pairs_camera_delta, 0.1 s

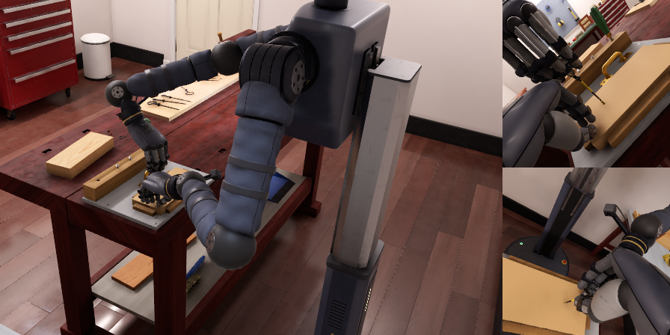R -263 -7 1445, 1 86 52, 79 30 -53, 9, tips 15 33 124, 21 57 125, 4 56 125, -13 56 122, -28 59 109. L -260 91 1434, -32 64 69, 60 71 -37, 1, tips 15 -39 123, 21 -55 126, 4 -55 125, -12 -56 122, -28 -58 109. Base. Camera 848, 7 -86 -50

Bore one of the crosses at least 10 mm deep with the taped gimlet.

R: position x=+0 y=+0 z=+1 rotation rx=-0.1 ry=+0.9 rz=+0.5 grip=-8 thumb thumb_x=+0 thumb_y=+3 thumb_z=+0 index index_x=+0 index_y=-5 index_z=+0 middle middle_x=+0 middle_y=-5 middle_z=+0 ring ring_x=+0 ring_y=-1 ring_z=-1 little little_x=+0 little_y=-6 little_z=+0 | L: position x=+0 y=+8 z=+2 rotation rx=-0.6 ry=+0.1 rz=-0.3 grip=+17 thumb thumb_x=+0 thumb_y=+17 thumb_z=+4 index index_x=+0 index_y=+0 index_z=+0 middle middle_x=+0 middle_y=+0 middle_z=+0 | base forward=+0 left=+0 turn_left=+0.0
